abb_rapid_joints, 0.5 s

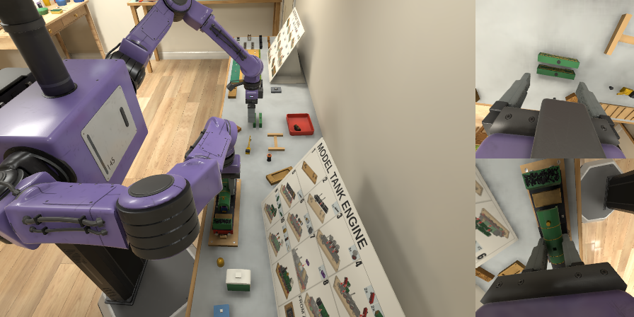R joints 104 14 69 108 -58 -82 22, 383 25 87, 0 0 -100, -100 -3 0, 32. L joints 146 52 -7 98 -39 -53 18, 445 488 51, 0 0 -100, 2 -100 0, 94. Torso joints 735. Base. Camera 479 -485 701, -8 72 -69, 100 7 -3
T_ROB_R: MoveAbsJ [103.9,14.0,68.9,107.8,-58.3,-82.1,21.7], vmax, fine, tool0;
T_ROB_R: g_MoveTo 31.6;
T_ROB_L: MoveAbsJ [146.0,51.5,-7.1,97.9,-39.3,-53.4,17.8], vmax, fine, tool0;
T_ROB_L: g_MoveTo 94.0;
Set_torso [734.9];
Set_base [0.0,0.0,0.0];

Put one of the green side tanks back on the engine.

T_ROB_R: MoveAbsJ [102.9,13.5,67.9,107.3,-60.1,-80.8,21.5], vmax, fine, tool0;
T_ROB_R: g_MoveTo 21.3;
Set_base [0.2,0.0,0.0];
